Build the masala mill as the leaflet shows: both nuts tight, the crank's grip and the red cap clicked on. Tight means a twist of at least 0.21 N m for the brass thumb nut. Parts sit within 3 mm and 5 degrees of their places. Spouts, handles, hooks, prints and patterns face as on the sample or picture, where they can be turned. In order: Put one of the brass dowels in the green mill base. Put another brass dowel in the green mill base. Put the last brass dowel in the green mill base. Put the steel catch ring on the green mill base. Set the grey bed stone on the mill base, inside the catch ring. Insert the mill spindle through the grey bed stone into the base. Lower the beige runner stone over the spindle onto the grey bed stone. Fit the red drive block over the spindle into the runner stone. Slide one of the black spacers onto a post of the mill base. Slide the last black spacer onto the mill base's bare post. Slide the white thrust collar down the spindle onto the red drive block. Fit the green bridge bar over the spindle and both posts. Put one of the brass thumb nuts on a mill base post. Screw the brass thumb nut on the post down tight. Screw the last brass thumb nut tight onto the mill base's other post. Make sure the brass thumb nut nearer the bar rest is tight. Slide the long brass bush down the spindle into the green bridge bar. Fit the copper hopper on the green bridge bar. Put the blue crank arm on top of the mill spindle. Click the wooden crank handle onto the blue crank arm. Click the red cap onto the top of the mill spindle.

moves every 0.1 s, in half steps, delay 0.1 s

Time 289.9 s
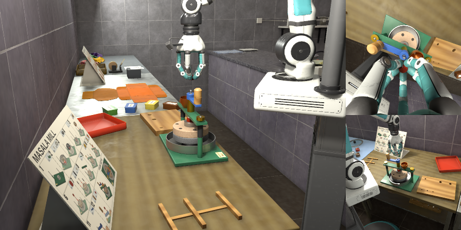C517 R514554552501600500531500595016t500485646i515496647m509513647r489514646l484495647e603442551

hold
R502498503
hold
hold
R501508502
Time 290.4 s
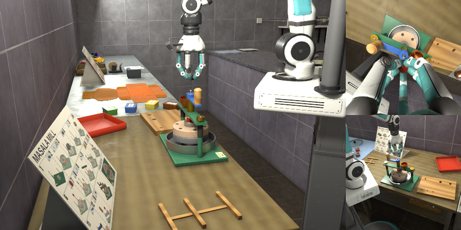C517 R514554552501600500531500595016t500485646i515495647m510513647r490514646l484495646e603442551

R501520502
R501530502
R501534502
R501532502
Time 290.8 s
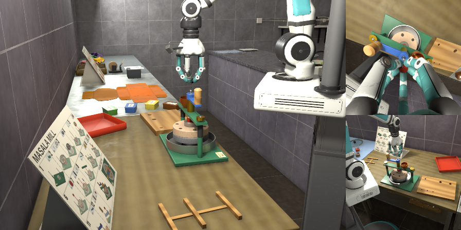C517 R514559552501600500531500595016t500485646i515495647m510513647r490514646l484495646e599443551

R501524502
R503518500
R504516502
hold
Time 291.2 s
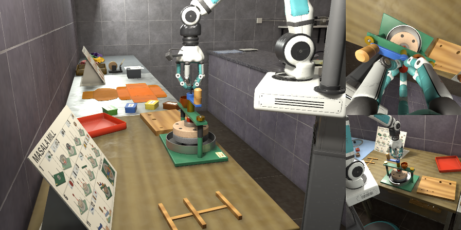C517 R514565552501600500531500595016t500485646i515495647m510513647r490514646l484495646e596443551

R501502502
hold
hold
R503504500t500517489i476508483m483479482r513481486l524506484
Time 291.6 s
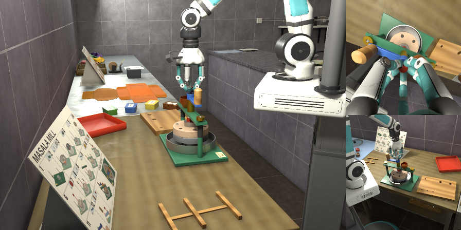C517 R514566552501600500531500595016t500485646i515495647m510513647r490514646l484495646e596443551

R504510502t500524483i468511474m478472473r518474477l532509475
R504514502i467511473m478471472r519473476l533509474
R504514502t500525482i466511472m478470470r520472474l535510472
R506516501t500526481i465510470m477469468r522471471l536511469
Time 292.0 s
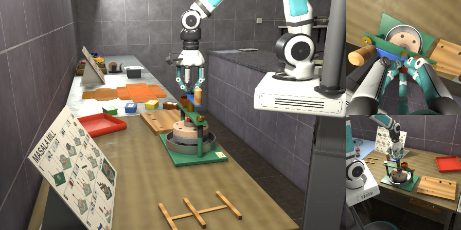C517 R514568552500600500531500595015t500486645i514497646m510512646r489513646l485495646e595443551

R507520502i464510469m476468467r522470470l537512468
R508524501t500527480i463511467m476468466r523469469l538512467
R508528501t500528479i462511465m476467464r524469467l538513465
R508528501m475467464l539513465
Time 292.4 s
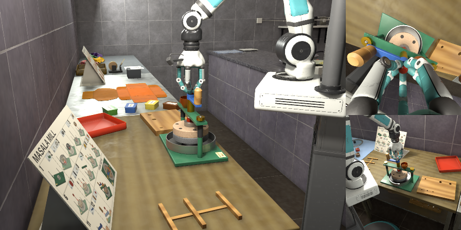C517 R514568552499600500531500595015t500486645i513497645m510512646r489513645l485495646e595443551

Rt500529478i462511464m475467463r524468466l539513464
R507528502t500529477i461512463m474466462r525468465l540513463
hold
R507526502r525467464
R505520503
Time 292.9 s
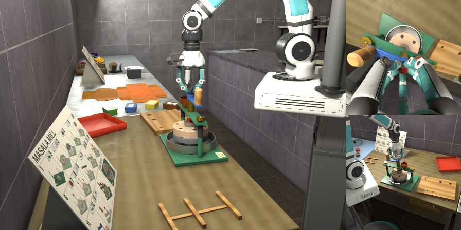C517 R514568552499600500531500595015t500486645i513497645m510512646r489513645l485495646e595443551

R504512505
R501504504
R499496506
R499492506
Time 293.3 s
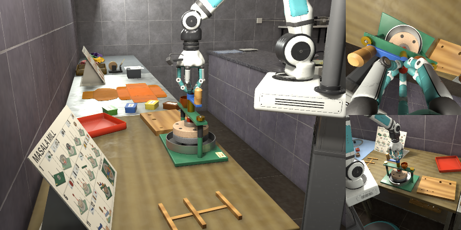C517 R514568553500600500531500595015t500486645i513497645m509512646r489513645l485495646e595443551

R500488503
R501486502
R504486502
R504490502
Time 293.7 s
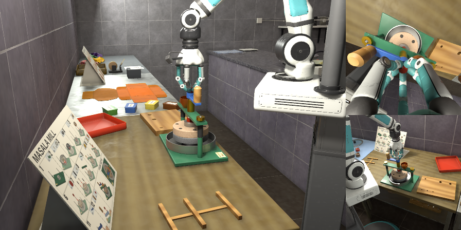C517 R514566553501600500531500595015t500486645i513497645m509512646r489513646l485495646e596443551

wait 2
R501496502
R501502502
R503506500
R504506502
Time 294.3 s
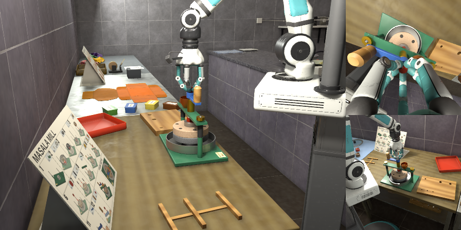C517 R514567553500600500531500595015t500486645i513497645m509512646r489513646l485495646e595443551

R504504502
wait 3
R503498500t500523484i468509474m479472473r521473474l533511473
R501496502t500508495i488504493m492489493r508490493l513504493
Rt500499500i499500500m500500501r500500501l501500500
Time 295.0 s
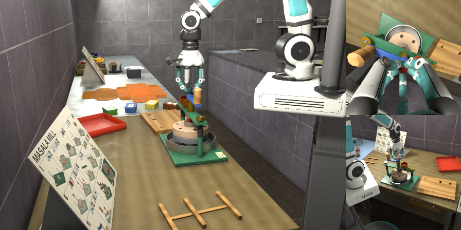C517 R514568553501600500531500595016t500485645i514497646m510512646r489513646l484495646e595443551

Ri500500499m500501500r500501500l499500500
Rt500500499i500500499m500500499r500500499
Rt500500499i500500499m500500499r500500499l500500499
R503498500t500498499i502500499m501501499r499502499l499499499
R503494500t500493500i508498500m505506499r496506500l494498499
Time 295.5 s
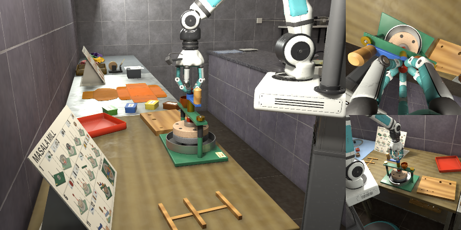C517 R514567553501600500531500595021t500482645i516496646m511515647r488516646l482494647e595443551

R504478502t500488501i512496500m508511499r494510500l489497499
R504460502t500487501i513495501m508511500r493510501l488496500
R506434501t500488501i512495501m507510501r493510501l488496501
R513412500t500489501i511495501m506509501r493510501l489496501
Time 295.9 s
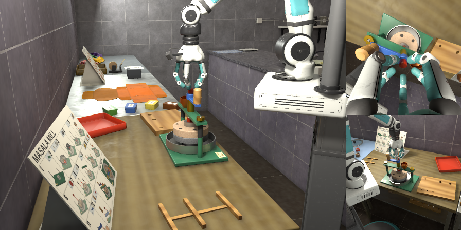C517 R514559553500600500531500595048t500468646i529491646m519525646r481526647l470490646e600443551

R533408500t500489500i511496500m506509500r493510500l489496500
R552418498t500492500i509497500m505507500r496507500
R552442498r498503500l495499500
R542464498
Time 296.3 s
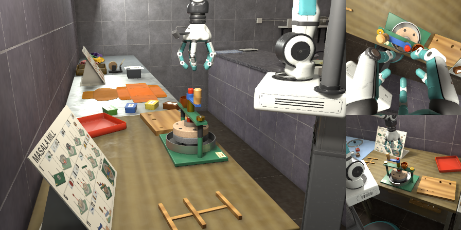C517 R523542552500600500531500595069t500458647i540487647m525534646r475535647l460487646e617443551

R526482497
R513490500
R507496502
hold
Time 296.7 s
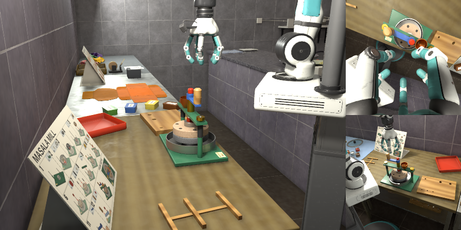C517 R526539552500600500531500595070t500457647i541487647m525534646r475535647l459487646e622443551

hold
hold
hold
hold
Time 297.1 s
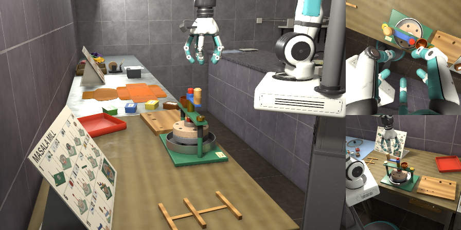C517 R526539552501600500531500595070t500457647i541487647m525534646r475535647l459487646e622443551

hold
hold
hold
hold
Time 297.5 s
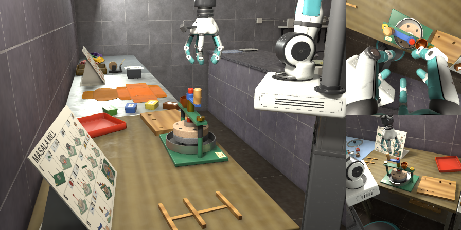C517 R526539552501600500531500595070t500457647i541487647m525534646r475535647l459487646e622443551

done
